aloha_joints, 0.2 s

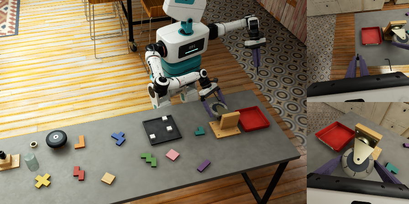R joints 89 25 -100 120 -138 79 90, 498 -22 926, 64 14 -75, 22 -98 0, 128. L joints 105 82 -74 126 -87 89 35, 429 331 1102, 49 -9 -87, -18 -98 0, 12. Torso joints 355. Base. Camera 1456 -1081 2342, -61 37 -70, 52 86 0
[1.835, 1.433, -1.290, 2.196, -1.513, 1.557, 0.605, 0.09, 1.545, 0.438, -1.746, 2.087, -2.410, 1.374, 1.568, 1.00, 0.355, 0.000, 0.000, 0.000]

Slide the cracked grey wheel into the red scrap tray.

[1.835, 1.433, -1.290, 2.197, -1.513, 1.557, 0.605, 0.06, 1.545, 0.440, -1.746, 2.087, -2.410, 1.371, 1.564, 0.69, 0.355, 0.000, 0.000, 0.000]
